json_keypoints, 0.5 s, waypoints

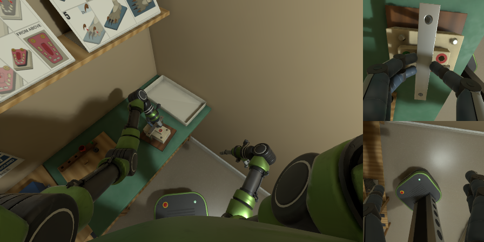R 326 -332 107, 6 -4 -100, -54 -84 0, 126, tips 0 -75 146, 12 74 147, -12 74 147. L 574 117 136, 0 1 -100, -59 -81 -1, 19, tips 0 18 145, 12 -17 147, -12 -17 146. Base. Camera 101 -6 970, 50 -5 -86, -9 -100 0
{"right": {"points": [319.0, -327.1, 226.8, 365.0, -270.1, 106.9, 286.5, -393.3, 107.2], "thumb": [0.0, -74.9, 145.6], "index": [11.5, 73.6, 146.7], "middle": [-11.5, 73.6, 146.7]}, "left": {"points": [574.0, 116.3, 256.2, 562.6, 101.6, 136.1, 585.4, 132.7, 136.3], "thumb": [0.0, 18.3, 144.7], "index": [11.5, -17.4, 146.6], "middle": [-11.5, -17.3, 146.4]}, "base": [0.0, 0.0, 0.000]}

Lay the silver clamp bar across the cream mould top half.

{"right": {"points": [319.0, -327.2, 226.8, 365.0, -270.2, 106.9, 286.4, -393.4, 107.2]}, "left": {"points": [574.1, 116.0, 242.6, 567.1, 107.3, 122.6, 581.2, 126.5, 122.7], "thumb": [0.0, 4.3, 139.3], "index": [11.5, -4.4, 141.9], "middle": [-11.5, -4.5, 141.5]}, "base": [0.1, -0.1, 0.000]}
